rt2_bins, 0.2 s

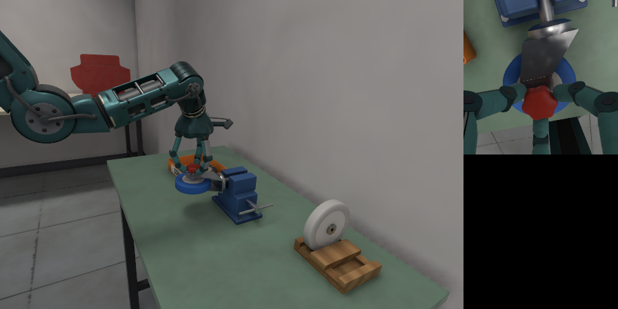R 544 119 148, -1 0 -100, -58 -82 1, 33, tips 0 -26 152, 21 12 151, -21 12 152. Base. Camera 367 -528 446, 38 85 -36, 92 -38 6

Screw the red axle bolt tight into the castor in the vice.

0 129 128 129 129 127 49 220 128 119 131 139 134 133 116 134 134 128 128 128
